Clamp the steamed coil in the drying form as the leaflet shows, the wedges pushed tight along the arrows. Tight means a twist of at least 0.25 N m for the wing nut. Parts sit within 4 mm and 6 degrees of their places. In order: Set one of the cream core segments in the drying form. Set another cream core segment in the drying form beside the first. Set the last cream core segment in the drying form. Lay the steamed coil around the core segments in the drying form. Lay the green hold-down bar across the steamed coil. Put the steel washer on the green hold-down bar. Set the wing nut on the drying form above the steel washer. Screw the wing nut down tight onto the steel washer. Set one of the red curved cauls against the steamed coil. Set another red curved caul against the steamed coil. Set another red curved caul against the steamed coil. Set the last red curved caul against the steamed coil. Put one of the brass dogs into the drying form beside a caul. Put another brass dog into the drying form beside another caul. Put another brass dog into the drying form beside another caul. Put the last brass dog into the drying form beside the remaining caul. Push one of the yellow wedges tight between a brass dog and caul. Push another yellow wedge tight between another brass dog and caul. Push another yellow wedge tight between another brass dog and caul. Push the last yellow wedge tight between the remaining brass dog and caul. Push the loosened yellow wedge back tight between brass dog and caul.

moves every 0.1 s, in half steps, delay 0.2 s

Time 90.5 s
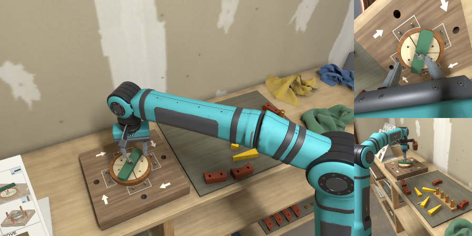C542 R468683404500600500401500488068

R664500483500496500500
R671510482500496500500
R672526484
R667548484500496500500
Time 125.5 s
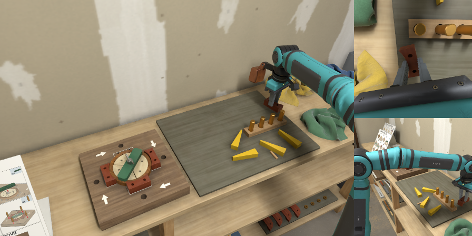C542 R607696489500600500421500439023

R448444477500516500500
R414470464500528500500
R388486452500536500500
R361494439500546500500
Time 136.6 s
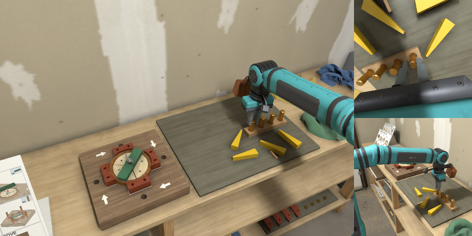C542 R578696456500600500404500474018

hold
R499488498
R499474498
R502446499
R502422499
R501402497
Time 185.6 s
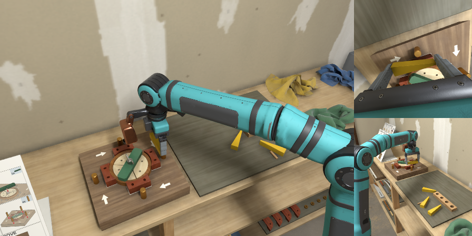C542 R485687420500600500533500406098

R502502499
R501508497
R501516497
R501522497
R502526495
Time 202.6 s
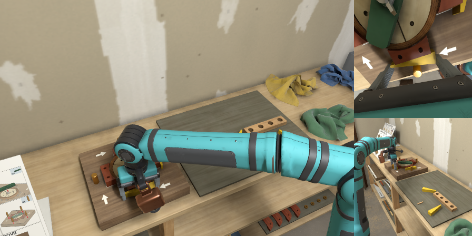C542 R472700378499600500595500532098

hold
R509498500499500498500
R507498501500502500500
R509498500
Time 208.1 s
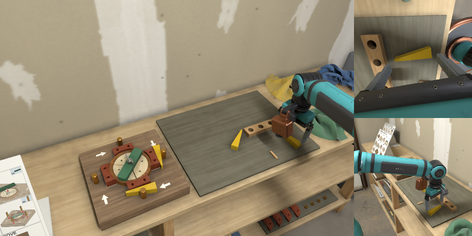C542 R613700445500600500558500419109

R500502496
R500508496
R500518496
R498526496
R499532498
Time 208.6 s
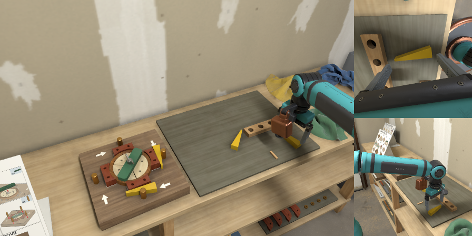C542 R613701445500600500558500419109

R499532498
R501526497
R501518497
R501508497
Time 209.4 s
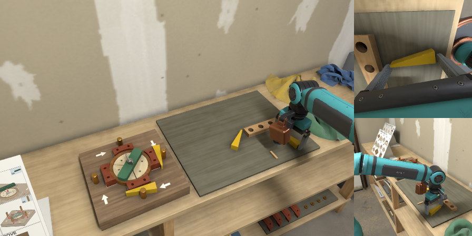C542 R612709444500600500558500419109

R499498498500500500460
R501498497500500500490
R501498497500500500490
R501498497500500500490
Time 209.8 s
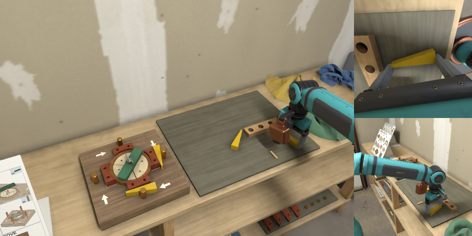C542 R612709444500600500558500419099

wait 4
R500488500
R499474498
R497448499
R491424496
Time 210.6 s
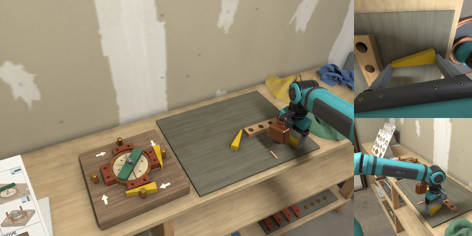C542 R612708444500600500558500419098

R475402490500502500500
R453392484
R423394472500504500500
R394406465500504500500
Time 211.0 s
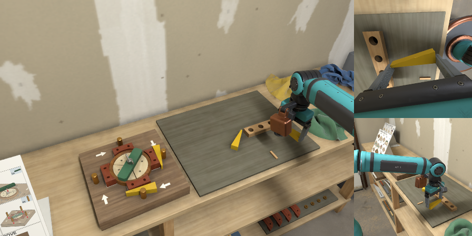C542 R610696444500600500558500418098

R367430456501506502500
R349454452501506502500
R340476447501508502500
R336490447499508503500
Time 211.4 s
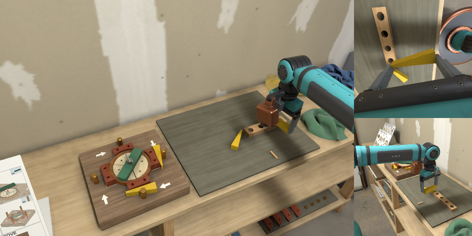C542 R593681438501600500555500417098

R335498446499508503500
R335500446499506503500
R335500446499506503500
R335500446499506503500
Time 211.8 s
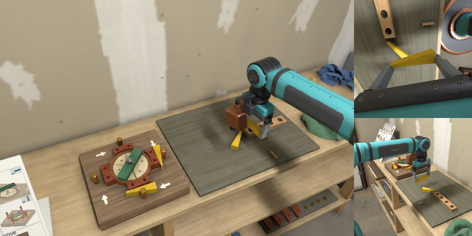C542 R566679430501600501551500414098

R335500446499508503500
R335502446498508501500
R335500446498508501500
R333500447499508503500
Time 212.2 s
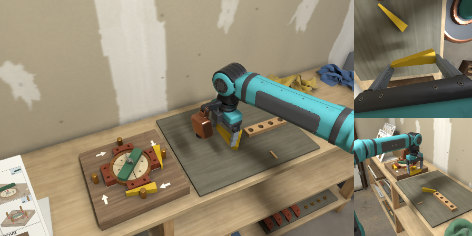C542 R538679421500600501548500412098

R335500446501508502500
R335500446501506502500
R335500446499506503500
R336500447499508503500
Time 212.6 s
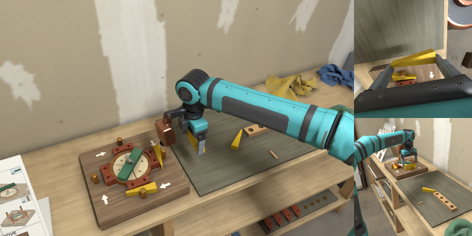C542 R511679412501600501544500410098

R336500447499508503500
R336500447500508500500
R335500446500506500500
R336500447498508501500
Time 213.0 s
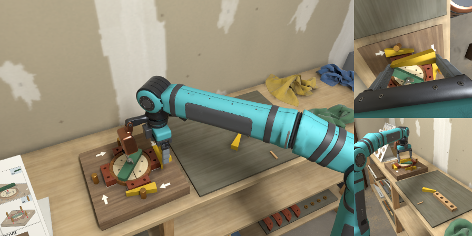C542 R483679403500600500540500408098

R340500447499508503500
R348500450499508503500
R367504456
R389510463501504502500
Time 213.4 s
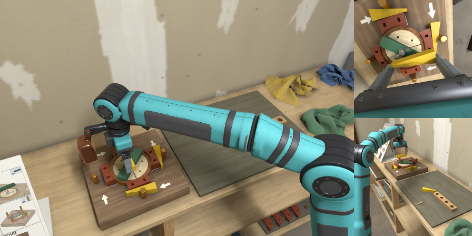C542 R459679396501600500536500407098

R421524473
R448536482
R475540490500502500500
R490532494
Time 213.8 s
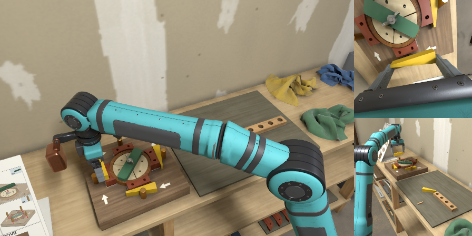C542 R438682389500600500534500406098

R498520496
hold
R502500499
hold
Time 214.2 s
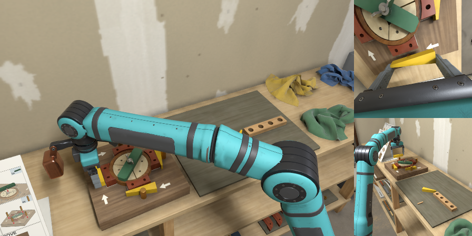C542 R436687388500600500533500406098

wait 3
R504496498
hold
hold
R504500498
R505506497
R505514497
R504520498
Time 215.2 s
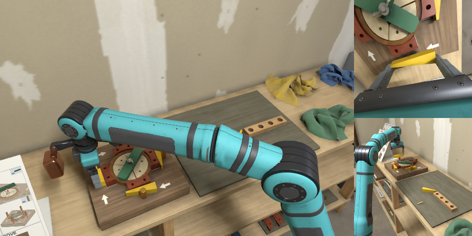C542 R436687388500600500533500406098

R503526501
R502530504
R501530506
R500530504
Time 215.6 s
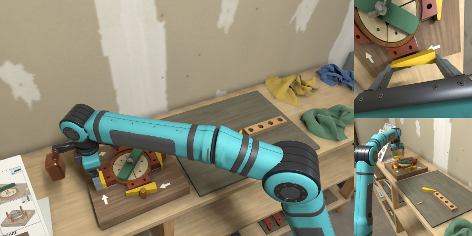C542 R436690388500600500533500406098

R499530503
R501528502
R502522499
R502514499
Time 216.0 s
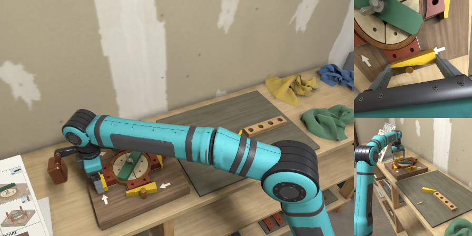C542 R436697389500600500533500406098

hold
hold
R504498498
hold
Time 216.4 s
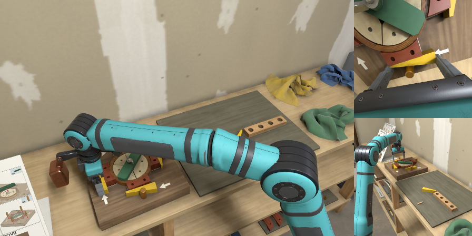C542 R436700389500600500533500406098

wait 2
R501496502
R500496504500502500500
R498498510
R496498513500504500500
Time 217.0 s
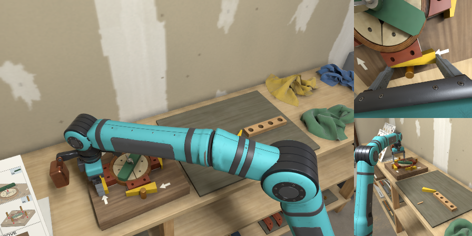C542 R436700390500600500533500406098

R497498513
R499498512
hold
hold
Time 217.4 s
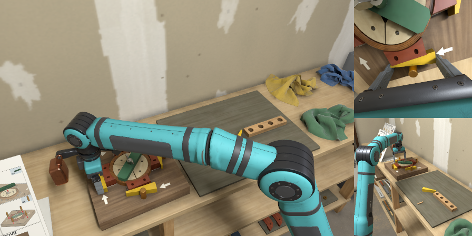C542 R435700392500600500531500405098

hold
hold
R505496497
hold
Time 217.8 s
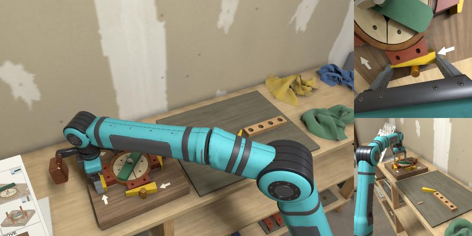C542 R434700392500600500532500405098

hold
R507496496
hold
hold
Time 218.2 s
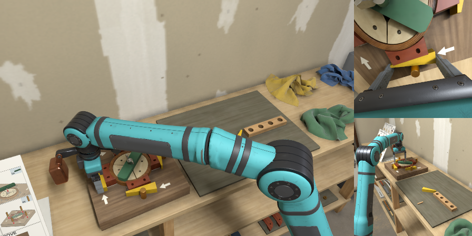C542 R434700392500600500532500405098

hold
hold
hold
R505498497
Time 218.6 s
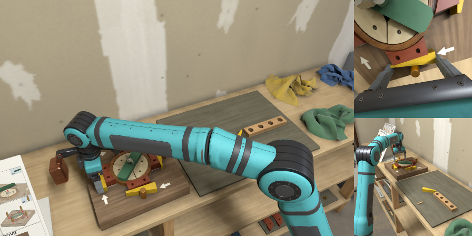C542 R435700392500600500532500405098

hold
hold
R505498497500502500511
R504496500
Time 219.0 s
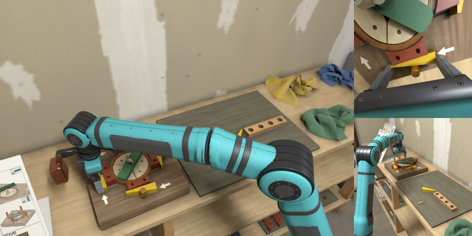C542 R435700392500600500532500405098

R504486500
R503470501
R502446499
R504422498
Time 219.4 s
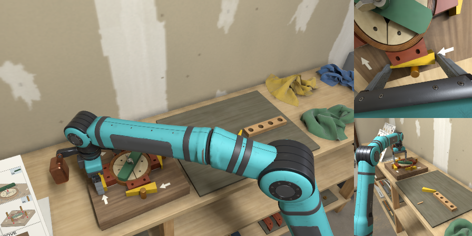C542 R435700392500600500531500405109

R512414501500502500500
R523418506500504500500
R548442518500508500500
R574464529500512500500
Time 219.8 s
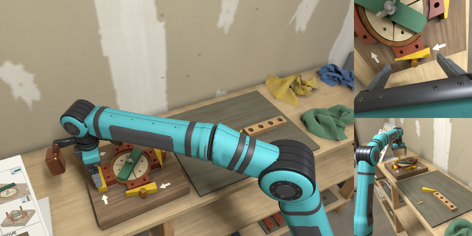C542 R435690392500600500531500405109

R605482543500518500500
R629490550500522500500
R648494561500526500500
R658496562502528499500
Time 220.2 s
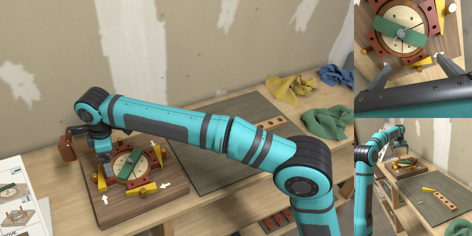C542 R448682398500600500523500403109

R662498565502528499500
R664498564502528499500
R665498566500528500500
R663496567500528500500
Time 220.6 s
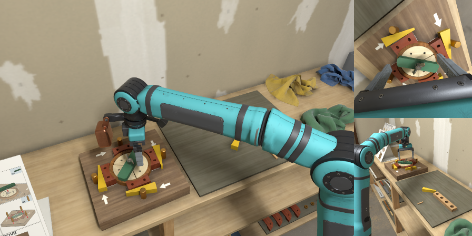C542 R474682409500600500508500400109

R663496567500528500500
R663496567502528499500
R665498566502528499500
R665502566502528499500
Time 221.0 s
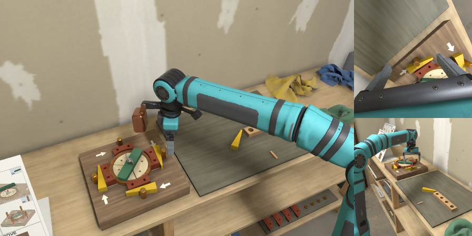C542 R500682420499600499491499400109

R663514567502526499500
R663530567501526497500
R660554566501526497500
R654572562501526497500
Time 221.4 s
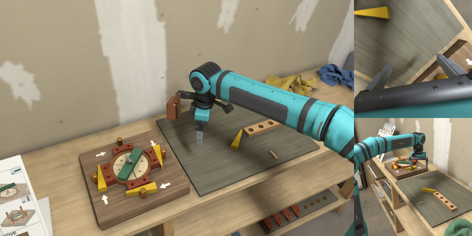C542 R527684431499600500476500403109

R637576556502524499500
R614568547502520499500
R583548534502514499500
R555528523502508499500
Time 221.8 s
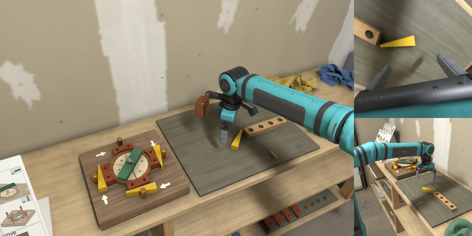C542 R552695442499600500462499408109

R531510511
hold
hold
hold
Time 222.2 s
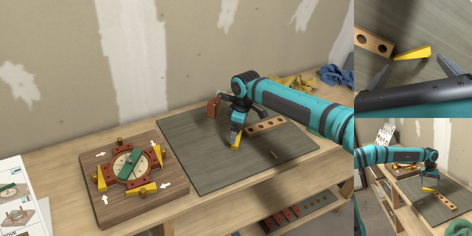C542 R561700446499600500457500410109

hold
R500498500500502500500
hold
R500502500
R499508498
R499518498
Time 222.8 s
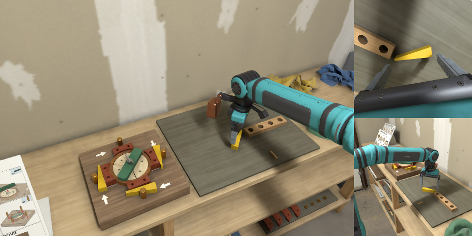C542 R561700446500600500456500410109

R499526498
R502532499
R502532499
R502528499
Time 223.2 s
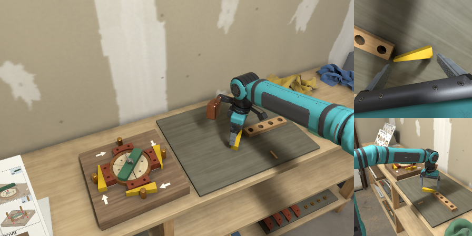C542 R561703446500600500456500410109

R502518499
R502508499
R502502499
hold
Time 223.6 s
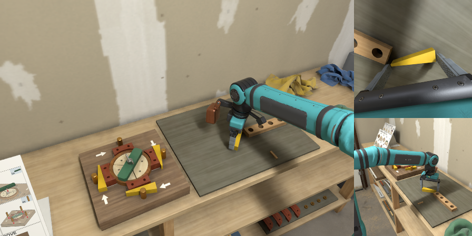C542 R561708446500600500456500410109

R501498497500500500460
R501498497500500500460
R501498497500500500460
R502498499500500500490
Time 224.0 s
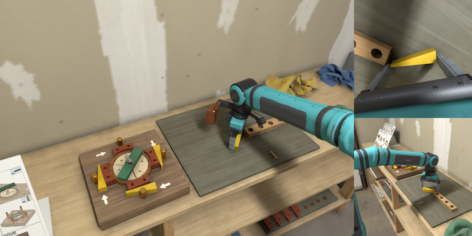C542 R561709446500600500456500410099

R502498499500500500490
R502498499500500500490
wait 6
R501498497
hold
hold
R499488498
R499472498
R496446497
R492420497500502500500
